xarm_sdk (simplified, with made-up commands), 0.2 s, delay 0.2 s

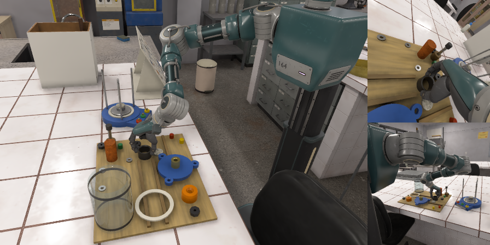R 529 -183 39, 0 -1 -100, 68 -73 1, 42, tips 15 17 124, 24 73 125, 6 75 125, -10 40 61, -21 40 55. Base. Camera 785 511 644, -43 -72 -55, -87 49 4
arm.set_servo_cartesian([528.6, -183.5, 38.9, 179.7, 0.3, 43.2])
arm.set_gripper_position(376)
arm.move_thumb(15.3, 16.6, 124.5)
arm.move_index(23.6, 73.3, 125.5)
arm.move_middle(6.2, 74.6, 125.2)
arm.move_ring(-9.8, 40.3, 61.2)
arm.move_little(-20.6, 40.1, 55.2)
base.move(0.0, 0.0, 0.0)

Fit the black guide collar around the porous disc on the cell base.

arm.set_servo_cartesian([528.0, -183.0, 56.2, 179.7, 0.3, 43.2])
arm.set_gripper_position(244)
arm.move_thumb(16.1, 30.2, 122.5)
arm.move_index(22.8, 66.9, 124.5)
arm.move_middle(6.1, 67.1, 123.3)
arm.move_ring(-9.7, 41.3, 57.6)
arm.move_little(-20.7, 40.1, 52.6)
